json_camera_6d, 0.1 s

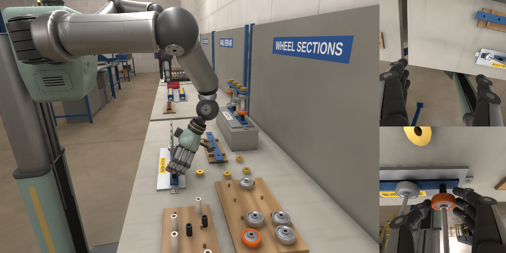R -55 138 846, -49 84 22, 16 34 -93, 44, tips 0 -30 145, 23 28 146, 0 31 147, -23 27 147. L -118 -252 1232, 5 94 35, 17 34 -93, 126, tips 0 76 145, 23 -74 147, 0 -74 147, -23 -74 147. Base. Camera 488, -5 -94 -35
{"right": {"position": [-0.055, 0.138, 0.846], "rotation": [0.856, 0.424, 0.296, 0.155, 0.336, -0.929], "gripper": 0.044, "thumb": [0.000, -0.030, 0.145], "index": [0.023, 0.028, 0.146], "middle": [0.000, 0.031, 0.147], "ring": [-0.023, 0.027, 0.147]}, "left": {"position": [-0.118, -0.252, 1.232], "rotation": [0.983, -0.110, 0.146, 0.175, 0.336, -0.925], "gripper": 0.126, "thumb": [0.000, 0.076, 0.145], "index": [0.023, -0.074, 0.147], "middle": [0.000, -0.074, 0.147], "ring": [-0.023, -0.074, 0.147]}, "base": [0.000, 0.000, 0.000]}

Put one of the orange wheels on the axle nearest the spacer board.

{"right": {"position": [-0.055, 0.138, 0.846], "rotation": [0.857, 0.422, 0.294, 0.154, 0.336, -0.929], "gripper": 0.041, "thumb": [0.000, -0.029, 0.145], "index": [0.023, 0.028, 0.146], "middle": [0.000, 0.030, 0.147], "ring": [-0.023, 0.027, 0.147]}, "left": {"position": [-0.117, -0.252, 1.233], "rotation": [0.983, -0.109, 0.146, 0.175, 0.336, -0.925], "gripper": 0.126, "thumb": [0.000, 0.076, 0.145], "index": [0.023, -0.074, 0.147], "middle": [0.000, -0.074, 0.147], "ring": [-0.023, -0.074, 0.147]}, "base": [0.000, 0.000, 0.001]}
